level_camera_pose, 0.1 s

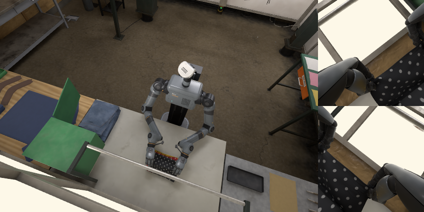R -3 1331 251, -9 79 -61, -12 -61 -78, 0, tips 14 39 123, 24 49 124, 6 51 126, -13 47 121. L 189 1327 195, -28 80 -54, 35 61 72, 0, tips 16 -40 124, 24 -52 125, 6 -50 126, -13 -47 121. Base. Camera 2290, 4 86 51, 100 -5 0
R499833313491579439488439422000t500500500i500500500m500500500r500500500 L547832299472580446535561572000t500500500i500500500m500500500r500500500 B500500500

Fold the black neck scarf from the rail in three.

R501836317492580441487440421000t509539478i498476486m500484491 L549835303473581448535559573000t507459476i498524487m500515491r499499500
